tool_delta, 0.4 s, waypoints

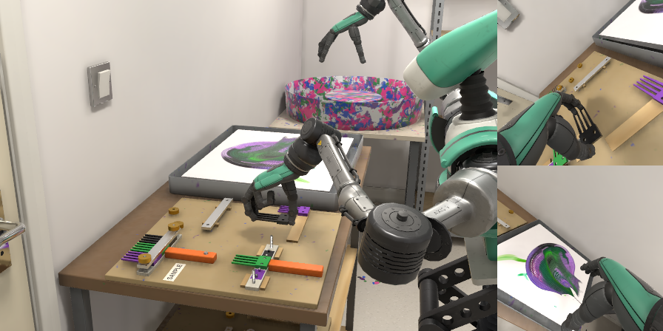R 270 243 1680, 0 100 0, -96 0 26, 96, tips 15 -12 123, 21 106 124, 4 106 125, -13 107 122, -28 104 102. L 50 502 1139, 0 100 0, 93 0 -37, 68, tips 15 -4 125, 25 -88 125, 5 -86 125, -10 -41 57, -21 -40 52. Base. Camera 577, 0 32 95, 100 0 0

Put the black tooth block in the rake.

R499500500 L425493514500500500485t500487500i499507500m501507499r500500500l500500500 B500500500
